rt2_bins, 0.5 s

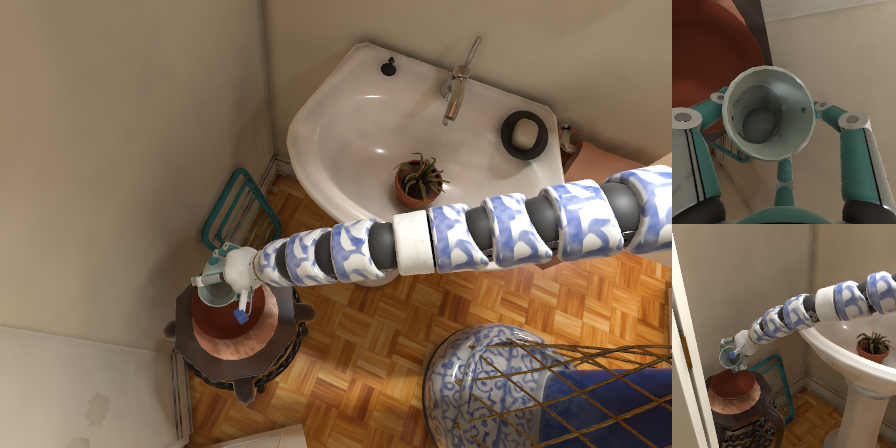R 1009 45 749, 70 20 -68, 71 -31 63, 66, tips 0 -64 146, 26 16 146, -25 16 146. Camera 779 168 1522, 3 -40 -92, -94 -33 11

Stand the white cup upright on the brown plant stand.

0 122 135 120 86 100 130 162 128 128 128 128 128 128 127 128 128
